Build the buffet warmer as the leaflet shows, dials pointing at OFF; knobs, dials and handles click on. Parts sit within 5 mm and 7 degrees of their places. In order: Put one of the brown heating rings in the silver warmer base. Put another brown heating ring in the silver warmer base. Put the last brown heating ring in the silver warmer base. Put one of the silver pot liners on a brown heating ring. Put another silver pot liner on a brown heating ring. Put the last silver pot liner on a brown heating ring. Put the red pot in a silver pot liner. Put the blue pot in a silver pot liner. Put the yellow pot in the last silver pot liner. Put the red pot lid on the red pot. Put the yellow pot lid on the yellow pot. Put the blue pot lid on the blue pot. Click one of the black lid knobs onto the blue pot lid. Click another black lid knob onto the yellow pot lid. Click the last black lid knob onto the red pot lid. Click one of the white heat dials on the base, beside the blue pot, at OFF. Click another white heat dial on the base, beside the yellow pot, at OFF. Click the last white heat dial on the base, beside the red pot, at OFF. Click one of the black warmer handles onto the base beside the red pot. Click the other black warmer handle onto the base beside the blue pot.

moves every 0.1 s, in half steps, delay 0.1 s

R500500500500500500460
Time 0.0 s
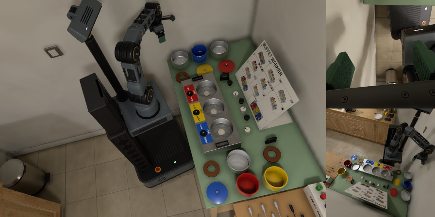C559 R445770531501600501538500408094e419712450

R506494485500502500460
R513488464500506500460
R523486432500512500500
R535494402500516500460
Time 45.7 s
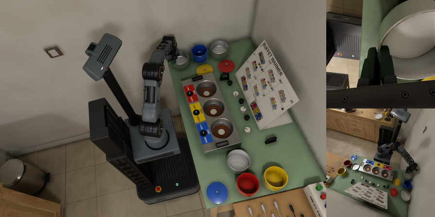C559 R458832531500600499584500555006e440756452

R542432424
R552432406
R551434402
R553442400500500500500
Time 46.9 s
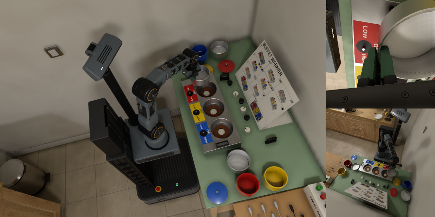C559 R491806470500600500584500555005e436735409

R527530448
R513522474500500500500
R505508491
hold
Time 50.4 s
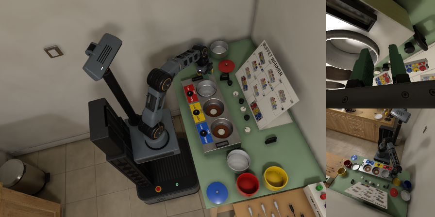C559 R515817486524596485552501585027e452745431

R563502604492456473500
R563508606494456473500
R561514609496454470500
R561520607498454470500
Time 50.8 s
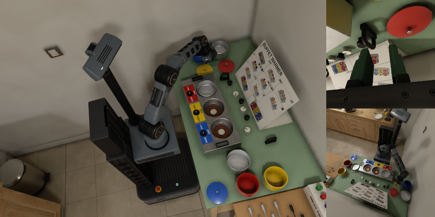C559 R528818509547588489521501598027e459757446

R559524603500456472500
R554526598502458473500
R543522579505466477500
R530516556504476483500
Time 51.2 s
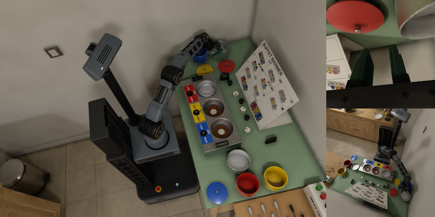C559 R541822531564576506489501599027e464774457

R518506530503486492500
hold
R502498500
hold
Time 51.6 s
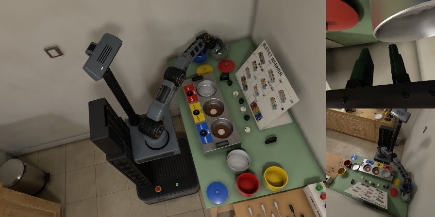C559 R545824539569571515478501598027e466781460

R500504500
R500512498
R502522498502500500488
R502526498
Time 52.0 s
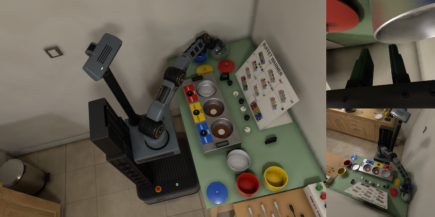C559 R545825539569571515478500598027e466781460

R502522498
R500512500
R500506500
hold
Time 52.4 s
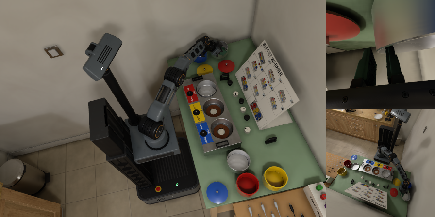C559 R545830539569571516478500598016e466782460

R500500498500500500484
hold
R500498500
hold
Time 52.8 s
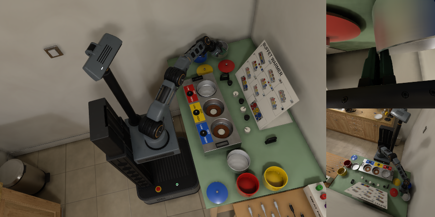C559 R545830539569571516478500598004e466782460

hold
hold
hold
R499474496500504500500
R496450488500510500500
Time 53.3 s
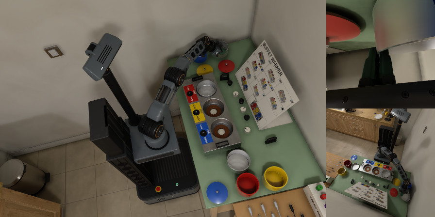C559 R545830539569571515478500598003e466782460

R486436456500520500500
R475436419500530500500
R470434399500536500500
R467436393500540500500
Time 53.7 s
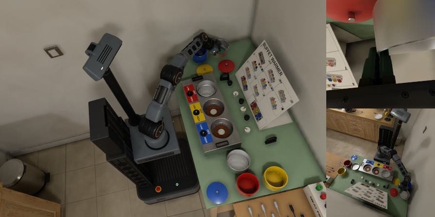C559 R541817527571571504495500600003e463771456

R465444390500540500500
R464452386500540500500
R464464382498540500500
R461474380498540500500
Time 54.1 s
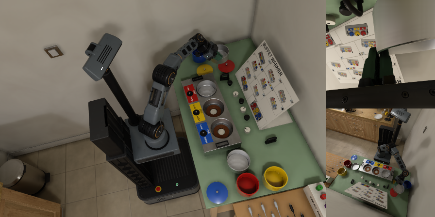C559 R534805503569571483524499597003e456754443

R461486378500540500500
R459494378500540500500
R459498378498540500500
R459498378498540500500
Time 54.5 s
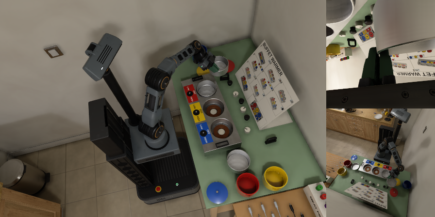C559 R525803477561571464551500586003e449744430

R459500378500538500500
R457500379500538500500
R457498379500540500500
R457500381500540502500
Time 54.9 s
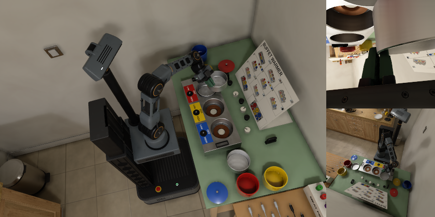C559 R516803450549570448573500568003e442737417

R458508383500538502500
R461516394498536500500
R469526419498530500500
R481530448500522500500
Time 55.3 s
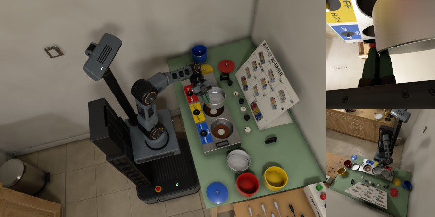C559 R508805426532571437589500546003e436735407

R491520475
hold
hold
hold
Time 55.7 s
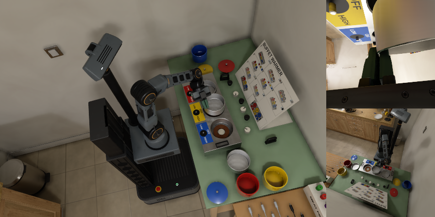C559 R506809422528571435592500540003e435734406

R500502500
R498508502
R497516505
R497526505
R498532502
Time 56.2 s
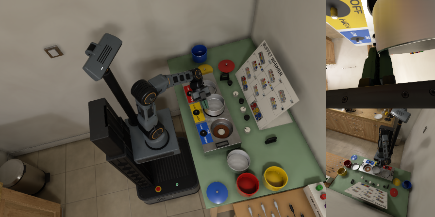C559 R506811422528571435592500540003e436735406

R500534500
R500534500
R500530500
R500526500
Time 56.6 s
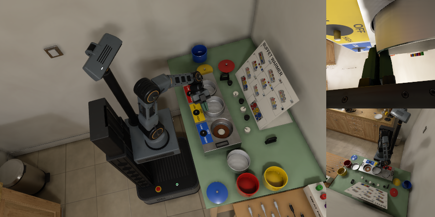C559 R506818422528571435592500540003e439735409

R500520500
R500514500
R500506500
hold
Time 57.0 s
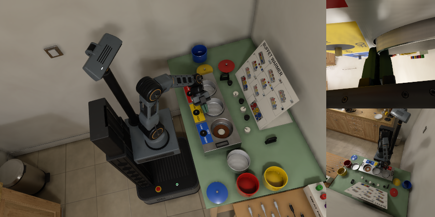C559 R506823422528571435592500540003e441736411

R500502500
hold
R500500500
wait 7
R500500500500500500513
hold
hold
hold
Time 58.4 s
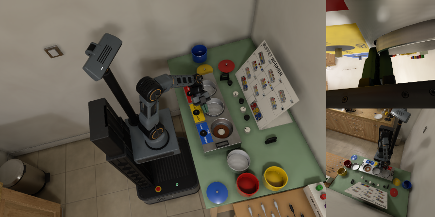C559 R506823422528571435592500540006e441736411

hold
hold
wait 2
R500484500500500500512
R501468494502504500500
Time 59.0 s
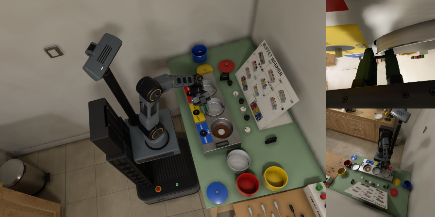C559 R506823422528571435592500540016e441736411

R511464464511514505500
R521470431521526507500
R530478407529534508500
R533484401531536508500
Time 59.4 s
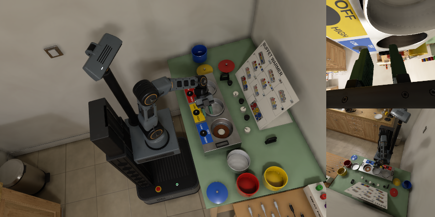C559 R509815412517579441596500527028e437735406

R536488396533538504500
R538492394533538502500
R538494394532536500500
R538498396532536498500
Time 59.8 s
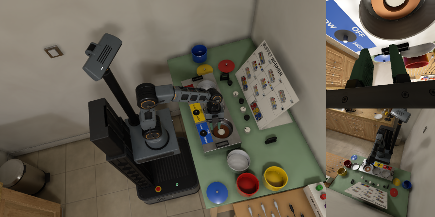C559 R517813389500592460600500499028e439735401

R540504394532538496500
R540516398531536494500
R536540408529536492500
R530560425527534490500
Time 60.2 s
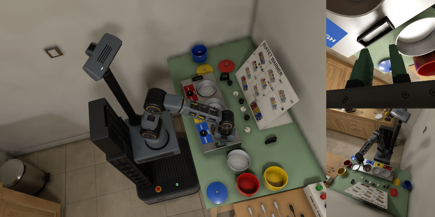C559 R525815367495599484596500471028e449737395

R521564451521528491500
R513552474515518492500
R505530491507510495500
R502510498
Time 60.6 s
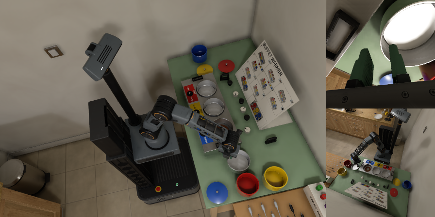C559 R529827357500600500589500455028e458741387

R500502500
hold
R500502500
R502514502
R504526501500498500488
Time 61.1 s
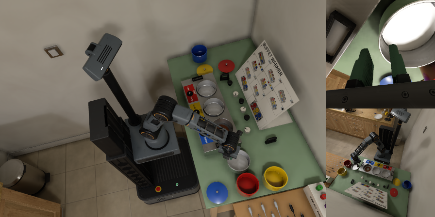C559 R529828357500600500589500454028e459742386

R502530502
R500524500
R500514500
hold
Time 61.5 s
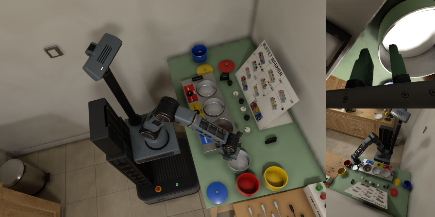C559 R530833357500600500589500455028e461743385

hold
R500500500500500500484
hold
hold
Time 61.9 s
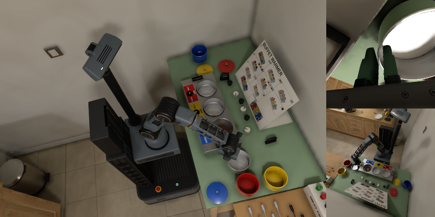C559 R530834357500600500589500455007e461743385

hold
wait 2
R500472500
R500440500
R500414500
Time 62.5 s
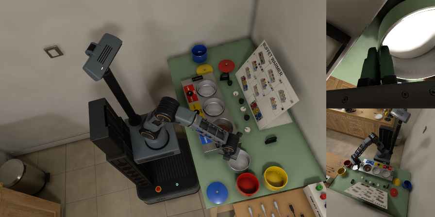C559 R530832357500600500589500455005e460743386

R499400506
R490404530
R480422557
R473454580
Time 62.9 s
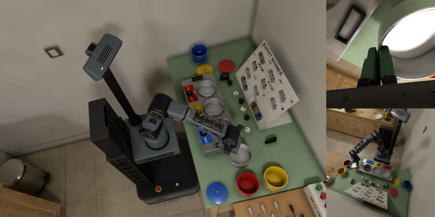C559 R529812360500600500589500455005e453739389

R467482595
R463496600
R462500602
R462508602
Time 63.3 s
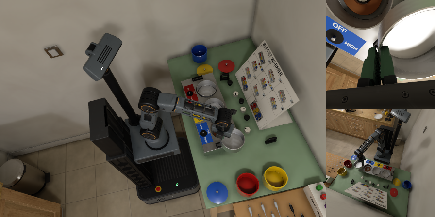C559 R522806379500600499589500455005e441735396

R465516598
R472526576
R481532553
R492522527502502500500
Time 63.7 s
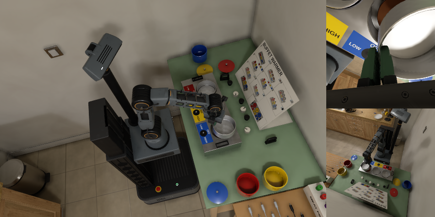C559 R514809399500600499589500455005e433734399

R497508508
R498502500500500500500
hold
hold
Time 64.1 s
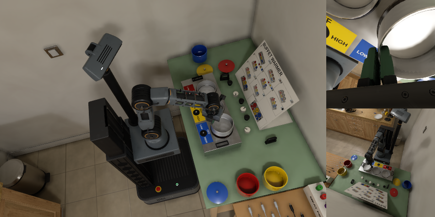C559 R513812403500600500589500454005e433734399

R500506498
R499514496
R499524496
R500532498
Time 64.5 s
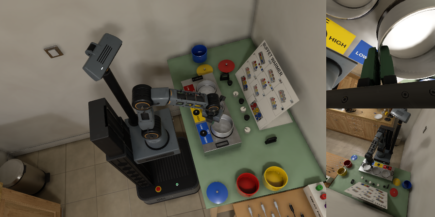C559 R513814402500600500589500454005e434734399

R500536500
R500534500
R500528500
R500524500
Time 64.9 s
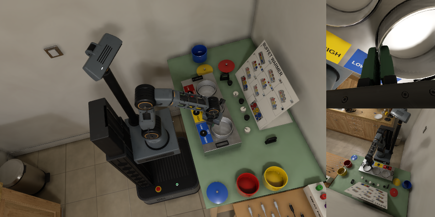C559 R513822402500600500589500454005e437734399

R500520500
R500514500
hold
hold
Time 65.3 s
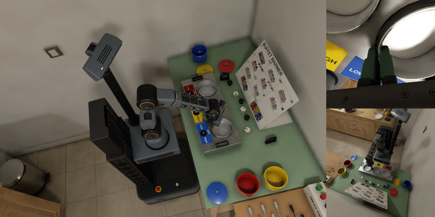C559 R513826402500600500589500454005e439735400

R500500500
hold
R500500500500500500510
hold
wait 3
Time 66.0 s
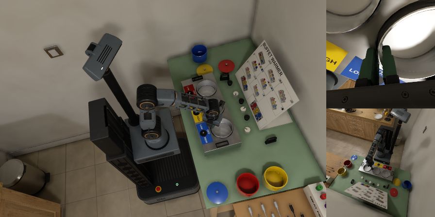C559 R513826402500600500589500454014e439735400

hold
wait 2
R500482500500500500512
R501468494
R511470460
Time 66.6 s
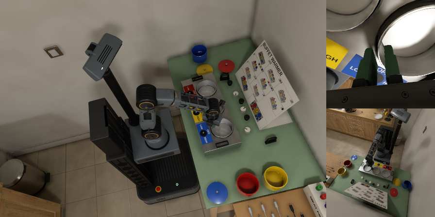C559 R513823402500600500589500454015e438735400

R524482424
R533492401
R535498390
R537500384
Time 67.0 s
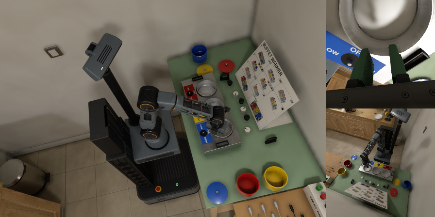C559 R518820385500600500589500454027e441735397

R537502384
R535504384
R537504384
R537506384
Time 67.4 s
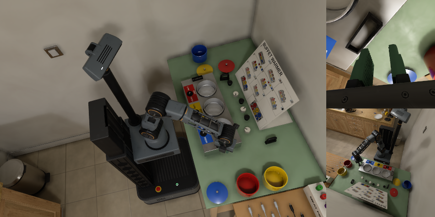C559 R526820360500600500589500454027e452738390

R537508384
R537512386
R534512392
R527510416
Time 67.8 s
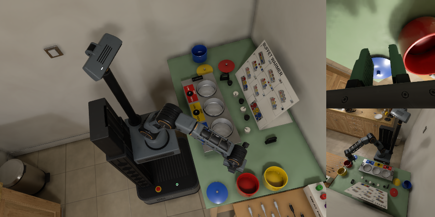C559 R534822335499600500589501454027e463746378

R520508439
R510504468
R503502492
hold
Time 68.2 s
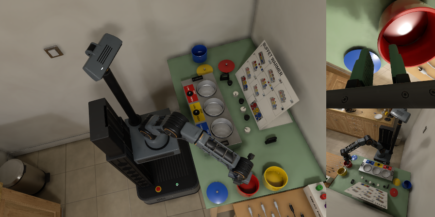C559 R537823324500600500589500454027e469753370

hold
R502510500502500500500
R502522502
R502526502
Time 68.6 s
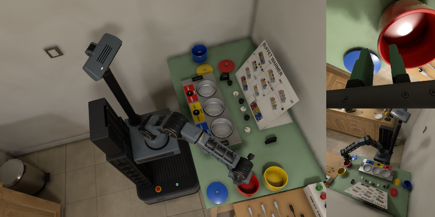C559 R537824324500600501589500454027e470753370

R502526502500500498490
R500526500
R500524500
R500514500
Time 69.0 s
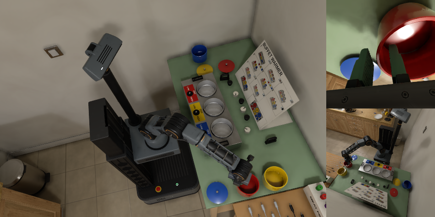C559 R538830325501600501589500454026e471754370

hold
hold
R500498500500500500482
hold
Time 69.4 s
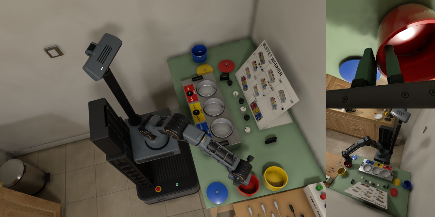C559 R538831325501600501589500454013e471754369

hold
hold
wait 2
R498476502500498502500
R498450512
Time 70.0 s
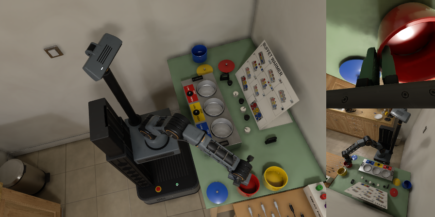C559 R538831325500600501589500454008e471754369

R490432544498498498500
R479430580498496498500
R473428599
R474432603500496500500
